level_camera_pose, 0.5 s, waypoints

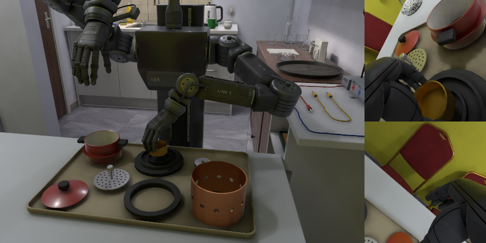R -192 179 658, 0 100 0, -16 0 -99, 81, tips 13 -10 103, 18 89 104, 3 90 105, -11 90 102, -24 88 86. L -74 430 776, 0 100 0, 86 -1 51, 52, tips 13 -9 104, 17 -73 105, 3 -73 105, -10 -67 102, -23 -69 92. Base. Camera 503, 0 41 91, 100 0 0
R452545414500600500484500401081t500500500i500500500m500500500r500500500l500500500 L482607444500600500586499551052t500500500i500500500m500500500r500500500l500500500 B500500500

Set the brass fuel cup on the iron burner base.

L482608444500600501586500551037t501485498i500511500m500506499
